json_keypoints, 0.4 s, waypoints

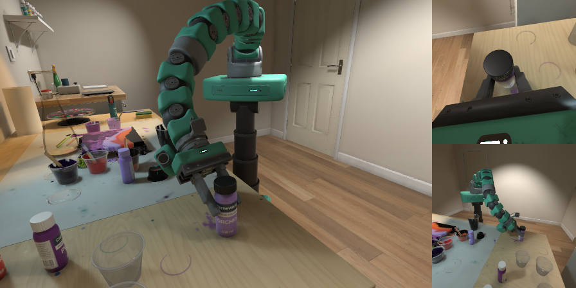R 808 130 61, 44 62 -64, 81 -58 0, 40. Camera 1168 242 316, -89 -31 -34, -32 95 -4
{"arm": {"points": [754.3, 55.0, 137.8, 783.1, 147.2, 60.5, 832.1, 112.3, 60.6]}}

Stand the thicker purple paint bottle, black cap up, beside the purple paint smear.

{"arm": {"points": [753.5, 54.6, 134.3, 770.1, 155.6, 57.0, 843.5, 103.2, 57.0]}}
